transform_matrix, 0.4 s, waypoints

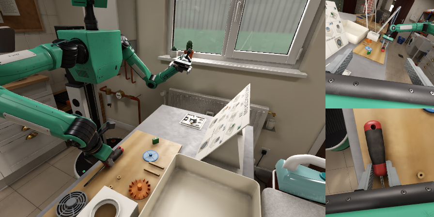R 460 -512 28, 5 35 -93, 99 -13 1, 26. L 580 102 270, 0 -100 -7, -98 -1 19, 110. Base. Camera 810 -886 525, -28 84 -47, 94 33 3
right matrix: 0.121 0.991 0.052 0.460 0.926 -0.131 0.353 -0.512 0.357 0.005 -0.934 0.028; gripper: 0.026
left matrix: 0.192 -0.981 0.000 0.580 -0.070 -0.014 -0.997 0.102 0.979 0.191 -0.072 0.270; gripper: 0.110
base: 0.000 0.000 0.000

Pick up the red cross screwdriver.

right matrix: 0.120 0.991 0.052 0.461 0.926 -0.131 0.353 -0.512 0.357 0.006 -0.934 0.046; gripper: 0.000
left matrix: 0.190 -0.982 0.000 0.580 -0.070 -0.014 -0.997 0.101 0.979 0.190 -0.071 0.269
